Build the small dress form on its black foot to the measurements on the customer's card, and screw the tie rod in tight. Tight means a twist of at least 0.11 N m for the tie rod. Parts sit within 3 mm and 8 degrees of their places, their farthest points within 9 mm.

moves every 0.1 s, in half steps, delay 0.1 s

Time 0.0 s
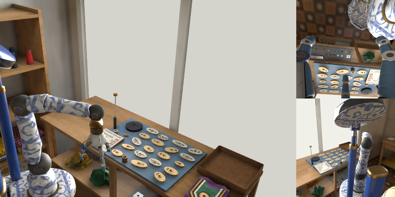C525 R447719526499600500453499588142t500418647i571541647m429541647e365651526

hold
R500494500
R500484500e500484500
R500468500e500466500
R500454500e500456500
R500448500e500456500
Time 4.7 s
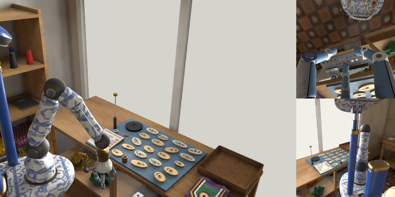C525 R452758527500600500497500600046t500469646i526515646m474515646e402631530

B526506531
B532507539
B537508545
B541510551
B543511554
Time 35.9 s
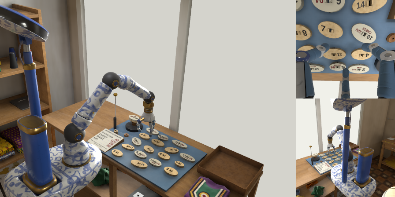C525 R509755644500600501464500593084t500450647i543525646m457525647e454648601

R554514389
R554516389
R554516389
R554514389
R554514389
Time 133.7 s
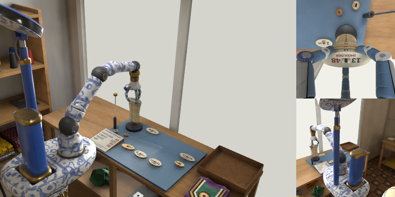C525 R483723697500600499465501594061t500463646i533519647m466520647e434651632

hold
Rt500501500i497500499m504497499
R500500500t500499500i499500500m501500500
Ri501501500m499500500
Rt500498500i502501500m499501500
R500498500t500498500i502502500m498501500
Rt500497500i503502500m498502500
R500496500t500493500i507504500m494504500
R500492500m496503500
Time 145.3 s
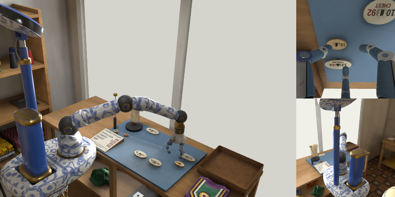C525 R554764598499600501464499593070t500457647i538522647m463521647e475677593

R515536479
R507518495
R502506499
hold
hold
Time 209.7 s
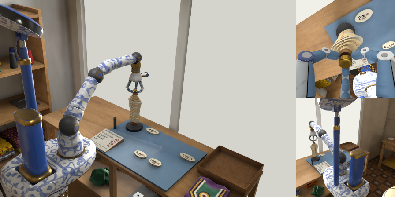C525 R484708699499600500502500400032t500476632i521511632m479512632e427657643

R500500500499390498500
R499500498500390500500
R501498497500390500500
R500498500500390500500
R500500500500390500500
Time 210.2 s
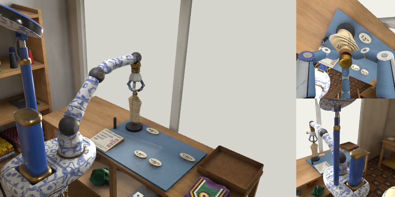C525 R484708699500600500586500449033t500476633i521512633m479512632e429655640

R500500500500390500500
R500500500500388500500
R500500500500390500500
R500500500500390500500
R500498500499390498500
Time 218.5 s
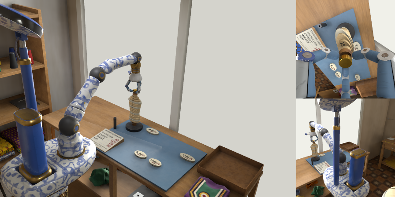C525 R484708699500600500600500509033t500475632i521512632m479512632e430654639

R502500499499390498500
R500500500499390498500
R500500500498390501500
R500500500498390501500e506502500
R500500500500390500500
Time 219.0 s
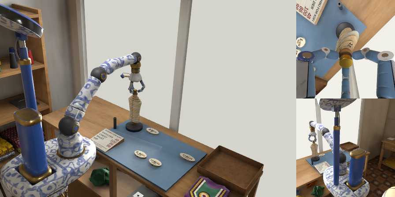C525 R484708699500600500545500589033t500475632i521512632m479512632e433654637

R498498501500390500500
R500500500500390500500
R500500500500390500500
R500500500499390498500
R501498497499390498500
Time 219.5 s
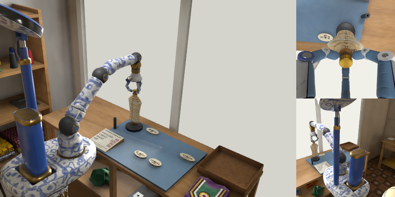C525 R484708699499600500448499585033t500475632i521512632m479512632e435654635

R500500500500390500500
R500500500500390500500
R500500500500390500500
R500498500499392498500
R500500500499412498500
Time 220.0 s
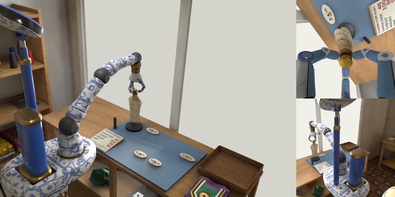C525 R484708699499600500400499500033t500475632i521512632m479512632e438654633

R499500498500436500500
R500500500500466500500
R502498499500488500500
R500500500
hold
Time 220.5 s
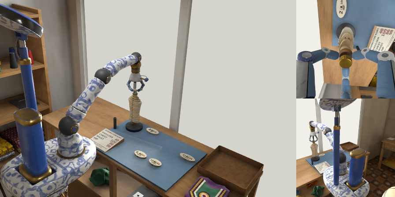C525 R484708699500600500412500452033t500475632i521512632m479512632e439654632

Rt500503500i498499500m502499500
R500498500500502500500t500505500i496498500m504498500
hold
R500500500500502500500t500504500i496498500m504498500
R500500500500502500500t500498500i499499500m500499500
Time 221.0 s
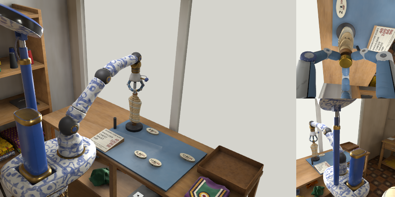C525 R484708699499600500412499453027t500479632i518511632m482511633e439654632

R500500500500504500500t500500499i498499498m503498498
R500500500500508500500t500502498i495497497m505497497
R500500500500518500500i496498498
R500500500500536500500t500501499i497498498m503498498
R500500500500566500500t500502499i496499498m504497498
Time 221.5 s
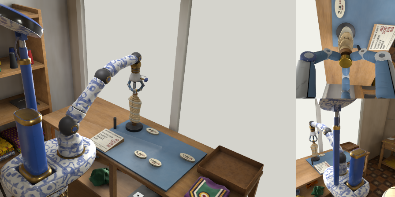C525 R484708699499600500409499459024t500480631i517509632m483510632e439654632

R500500500500594500500i495498497m504497497
R502498499500606500500m505496497
R502498499500610500500t500503499i494498497
R500500500500612500500t500504498i493497496m506496496
R499498498501610502500
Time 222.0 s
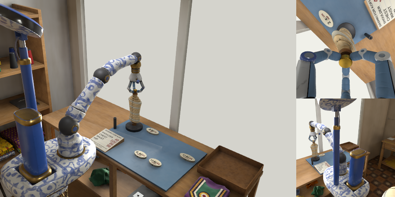C525 R484708699500600500408500539024t500480631i517509631m483510632e437654634

R500498500503610501500m507495496
R502498499500610500500
R499498498500610500500
R500500500500610500500e485502512
R499498498500610500500i493498496
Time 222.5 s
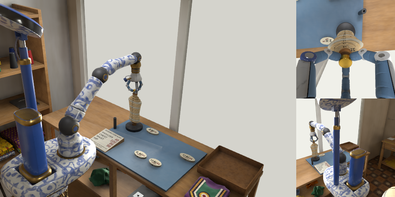C525 R484708699500600500484500599023t500480631i517509631m484510632e434654635

R499498498501610502500
R499498498503610501500
R499498498500610500500
R499498498500610500500
R499498498500612500500
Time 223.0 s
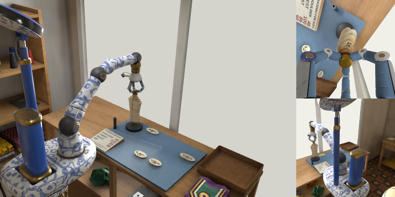C525 R484708699499600500575501566023t500480631i517509631m484510632e431654638

R499498498500610500500
R500498500500610500500
R499498498502610499500
R499498498502610499500
R499498498500610500500
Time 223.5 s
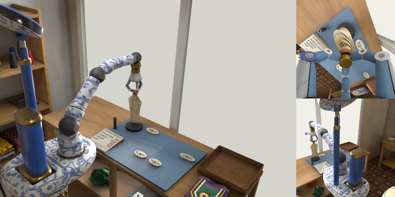C525 R484708699500600500596500471023t500480631i517509631m484510632e429655640

R500498500500610500500
R498498501500610500500
R498498501502610499500e487506511
R500498500502610499500
R497498499500606500500
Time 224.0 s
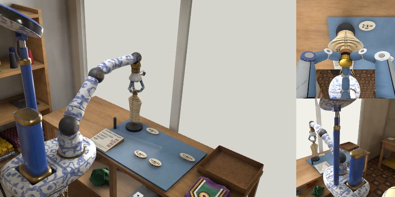C525 R484708699500600500525500403023t500480631i517509631m484510632e427657642

R500500500500588500500
R500498500500566500500
R500498500500536500500
Rt500503499i494499497m505496496
Rt500502499i495500498m504497497
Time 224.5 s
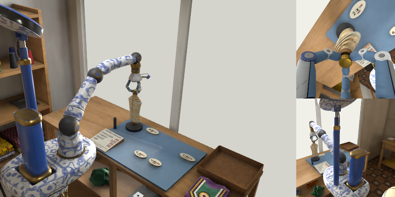C525 R484708699500600500457500410023t500480631i517509631m484510632e426658644

hold
Rt500501499i496500498m503497498
Rt500501500i499499499m501499499
Rt500499500i501500500m501500500
R498500501500498500500t500499500i501500500m499501500
Rt500498500i502501500m499501500
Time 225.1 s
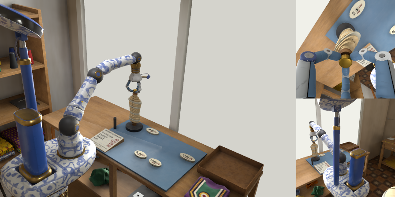C525 R484708699500600500457500410025t500479632i518510632m483510632e426658644

R499500498500496500500t500497500m498501500
R499500498500492500500i502501500m498501500
R500500500500480500500i501501500m498501500
R500500500500464500500i501501500m498501500
R500500500500434500500
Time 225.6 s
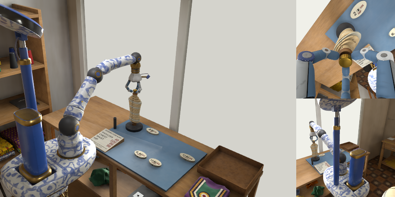C525 R484708699500600500464500407031t500476632i520511632m481512632e426657644

R500498500500408500500
R500500500500394500500
R500500500500390500500t500500501
R499500498500390500500
R501498497500390500500
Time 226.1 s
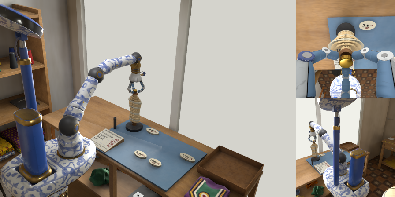C525 R484708699499600500543500410032t500476632i521512632m479512632e427656642

R502498499500390500500
R500500500500388500500i501501501
R500500500500390500500
R500500500500392500500
R500498500500390500500e500498496
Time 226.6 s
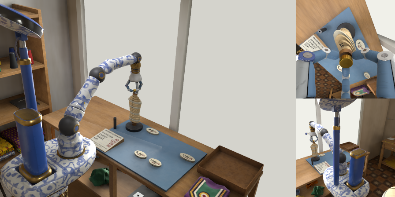C525 R484708699499600500599501489033t500476633i521512633m479512632e430655639

R500498500500390500500
R500500500500390500500
R500500500500390500500
R499500498499390498500
R500500500499390498500
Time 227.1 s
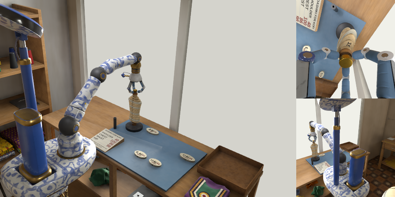C525 R484708699499600500562501579033t500476633i521512633m479512632e432654638

R500500500500390500500
R502500499500392500500
R500498500500390500500
R500498500500390500500
R500500500499390498500
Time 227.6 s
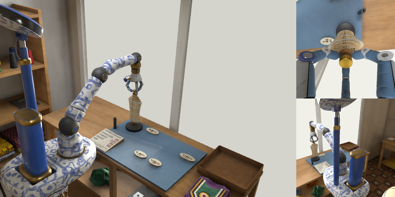C525 R484708699499600500466500594033t500476633i521512633m479512632e434654635

R500500500499390498500
R499498498500390500500
R502500499498390501500
R500500500499390498500
R500500500499394498500
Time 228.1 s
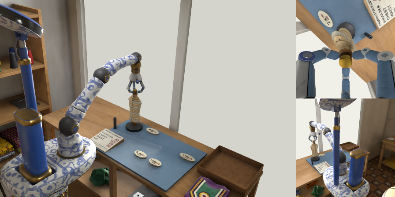C525 R484708699499600500402499521033t500476633i521512633m479512632e437654633

R499498498500412500500
R500500500500436500500
R500500500500466500500
R500500500500488500500
hold
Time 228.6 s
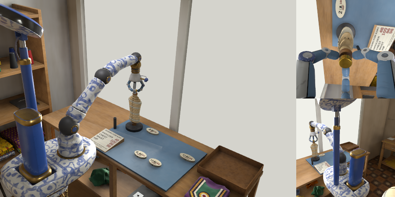C525 R484708699500600500411500454033t500476633i521512633m479512632e439654632

R500500500
Rt500503500i497498500m502498500
R500498500500502500500t500505500i495497500m504497500
Rt500505500
R500500500500502500500t500504500i495497500m504498500
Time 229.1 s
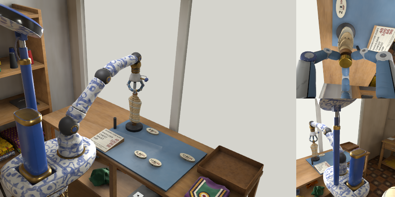C525 R484708699500600500412500453027t500479633i518511633m481511633e439654632

R499500498500502500500t500500499i498499499m502499499
R499500498500504500500t500502497i495497496m505497496
R500500500500508500500t500505496i492495494m509495494
R500500500500520500500t500506496i491495494m509495494
R500498500500536500500
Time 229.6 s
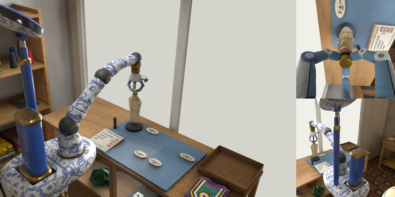C525 R484708699499600500409499458023t500480632i517509632m483510632e439654632

R500498500500566500500i491496495
R500498500500594500500
R500498500500606500500
R500498500500608500500m507495495
R500498500502610499500
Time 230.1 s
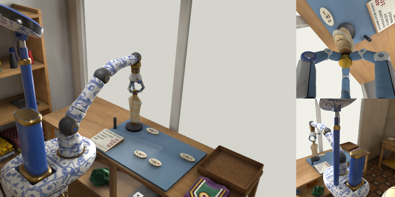C525 R484708699500600499405500530023t500480632i517509632m483510632e437654633

R500498500502610499500
R500498500501610502500
R502498499501610502500
R501498497500612500500
R499498498500610500500e485500512
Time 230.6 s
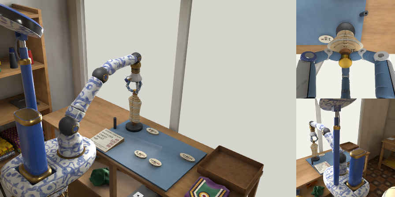C525 R484708699499600500475500597023t500480632i517509632m483510632e435654635

R499498498500610500500
R499498498500610500500
R499498498500610500500
R499498498502608499500
R499498498502610499500
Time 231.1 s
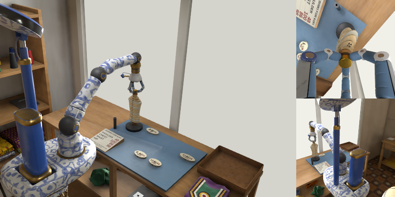C525 R484708699500600499569501573023t500481631i516509632m483510632e432654638

R499498498501612502500
R499498498501610502500t500504498m507494495
R499498498500608500500
R499498498500608500500
R499498498500610500500
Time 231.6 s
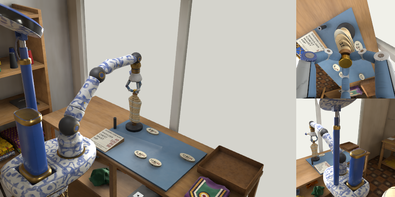C525 R484708699499600500598500480023t500480632i516509632m483510632e430655640

R497498499500610500500
R497498499500610500500
R497498499500610500500
R497498499500612500500e485506512
R497498499500610500500
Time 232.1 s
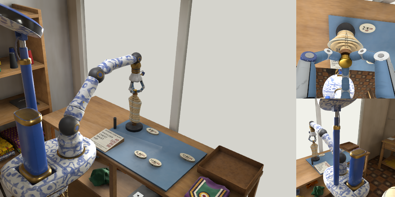C525 R484708699499600500535500406023t500480632i517509632m483509632e428656642

R498498501500606500500
R498498501500588500500
R498498501500564500500
R498498501500536500500
hold
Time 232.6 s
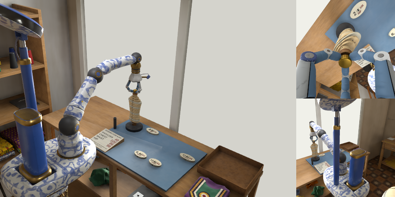C525 R484708699499600500459499409023t500480632i516509632m483509632e426658644

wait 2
Rt500503499i495498498m504497498
Rt500499500i499500500m501500500
R498498501500496500500i501500500m499500500
Rt500498499i501501499m498501499
R500500500500496500500t500498499i501501499m498501499
R500500500500492500500t500497500i502501499m497501500
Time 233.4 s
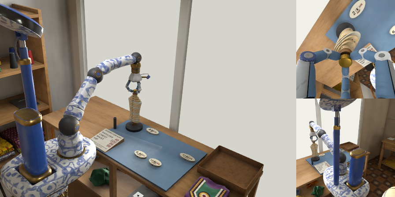C525 R484708699499600500458500409026t500478632i518510633m482510632e426658644

R500500500500480500500t500498500m498501500
R500500500500464500500i501501500
R502500499500434500500
R502500499500406500500t500500501i501501501m500501501
R500500500500392500500i501501500
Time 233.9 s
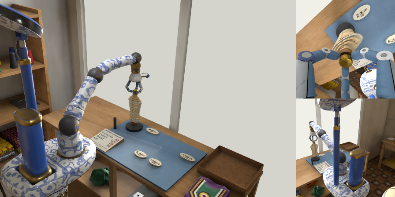C525 R484708699499600500486500401031t500476631i520511632m479511631e426657644

R499500498500390500500i501501500m499501501
R499500498500390500500
R500498500502390499500
R500498500502392499500
R500500500499390498500
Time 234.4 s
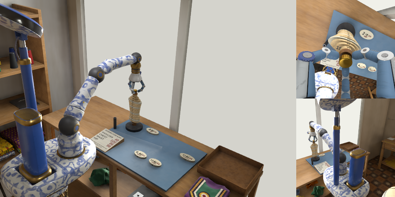C525 R484708699499600500575501434033t500476633i521512632m479512632e428655641

R502500499499390498500
R500498500500390500500
R500498500500390500500
R500500500500390500500
R500500500498392501500e505504496
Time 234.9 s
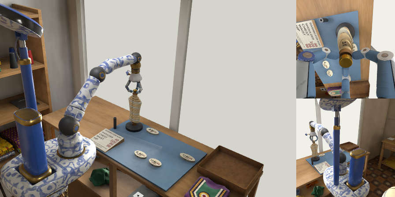C525 R484708699500600500596500530033t500476633i521512632m479512632e430654638

R500500500498390501500
R500500500500390500500
R501500497500390500500
R499498498499390498500
R500498500499390498500
